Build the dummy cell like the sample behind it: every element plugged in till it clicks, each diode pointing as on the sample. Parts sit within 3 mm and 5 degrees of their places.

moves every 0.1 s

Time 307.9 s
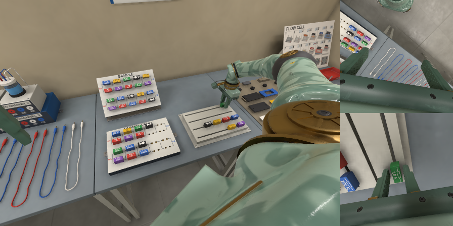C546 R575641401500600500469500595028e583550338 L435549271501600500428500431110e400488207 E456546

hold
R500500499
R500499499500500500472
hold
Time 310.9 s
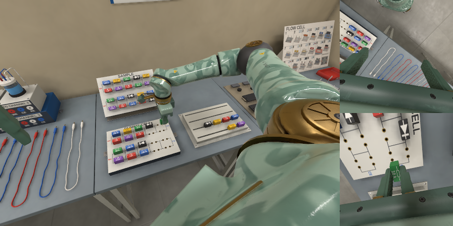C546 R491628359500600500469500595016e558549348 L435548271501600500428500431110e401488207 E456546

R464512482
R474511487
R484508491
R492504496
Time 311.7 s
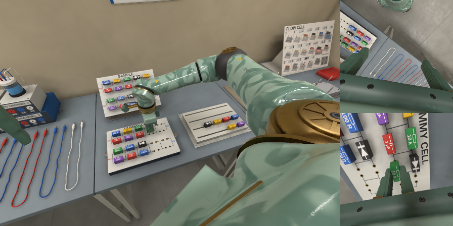C546 R478634353501600500469500595016e546553349 L435549271501600500428500431110e401488207 E456546

R502500500502499493500
R501501500502499495500
R500502500
R500504500
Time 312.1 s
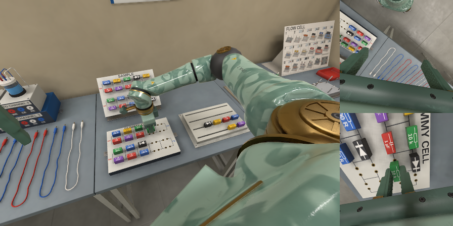C546 R478634353507600502468500595016e542552349 L435549271501600500428500431110e401488207 E456546

R501506499
R500509499
R500513499
R500521499
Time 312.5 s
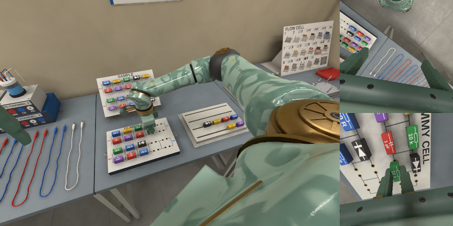C546 R478635354506600503468499595016e541553350 L435549271500600500428501431110e400488208 E456546

R501527499
R501527499
R501515500
R501499500
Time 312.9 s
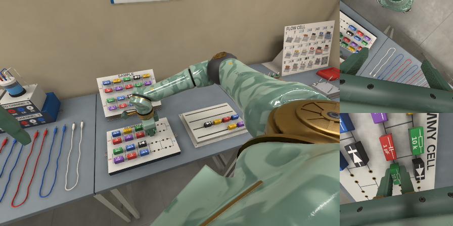C546 R478641353507600502468500595016e540556348 L435549271501600500428501431110e401488207 E456546

R501492500
R501491500
hold
hold
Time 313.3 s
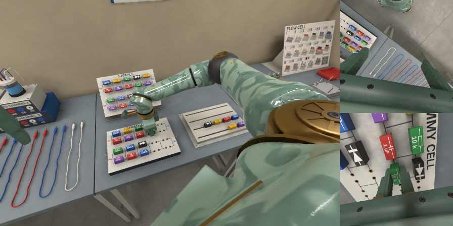C546 R479640353506600502468500595016e541556348 L435548271501600500428500431110e401488206 E456546

hold
R501492500500500500512
hold
hold
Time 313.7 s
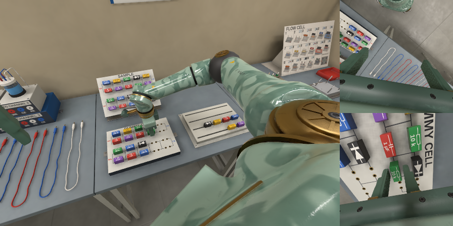C546 R478639353506600502468500595028e541555349 L435548271501600500428500431110e401488207 E456546

hold
R499499500
R499490500
R502480500
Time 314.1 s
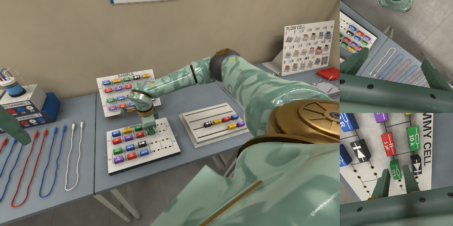C546 R478635353506600502468500595028e542554348 L435549271501600500428500431110e401488207 E456546

R511481502
R521486504
R534490506
R544491509
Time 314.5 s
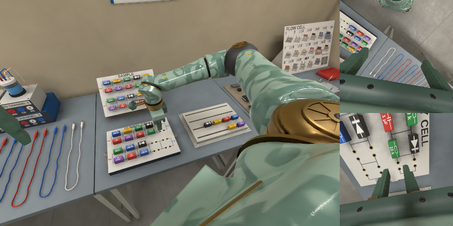C546 R490630356506600502468500595028e552549349 L435549271501600500428501431110e401488207 E456546

R549494509
R549497508
R548499509
R548500510
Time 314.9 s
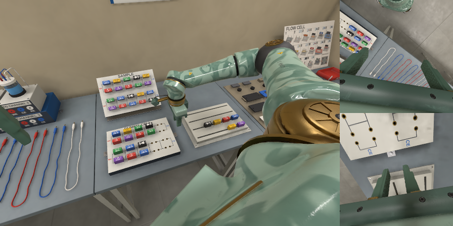C546 R511628360506600502468500595028e571546345 L435549271501600500428501431110e401488207 E456546

R549500509
R549499509
R548499509
R548500509
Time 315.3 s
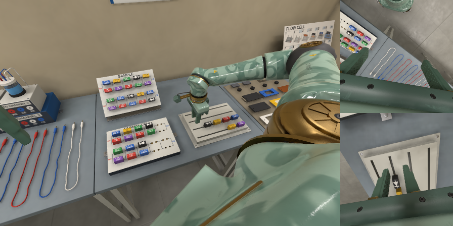C546 R533628364506600502468500595028e588544336 L435549271501600500428501431110e400488207 E456546

R548500509500501499500
R547501509
R544507509
R539511507
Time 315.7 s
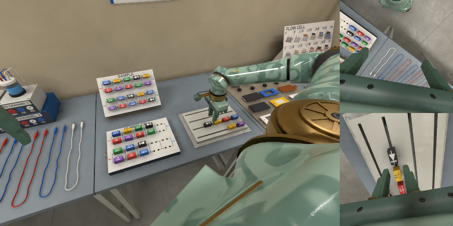C546 R553631368506600502469500595028e599542327 L435548271501600500428501431110e400488207 E456546

R528511505
R517508503
R508504502
hold
